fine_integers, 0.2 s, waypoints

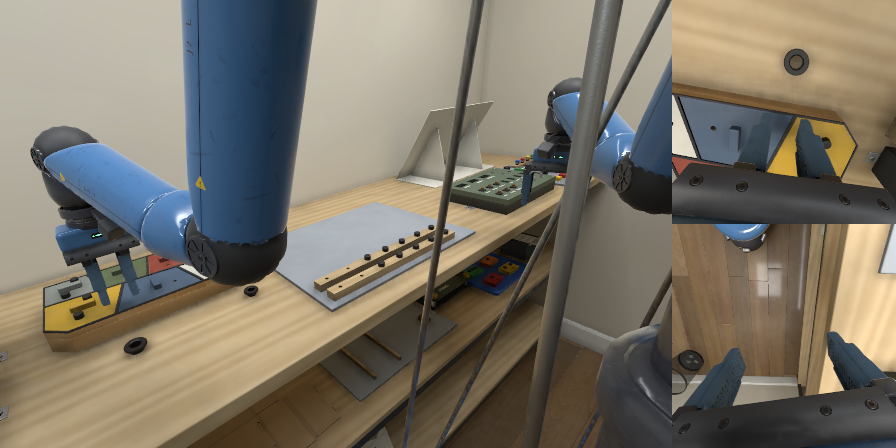R 456 -352 89, 0 0 -100, 74 67 0, 94. L 338 524 77, 0 0 -100, -50 87 0, 30. Base. Camera -189 230 364, 92 -13 -38, -16 -98 -6
45625,-35249,8854,-12734,-28702,-18,9400,33821,52369,7730,8096,-30346,48,3047,0,0,0

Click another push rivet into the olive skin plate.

45624,-35286,8840,-12734,-28702,-36,9400,34618,45797,7703,8095,-30344,47,3047,3,-5,-1
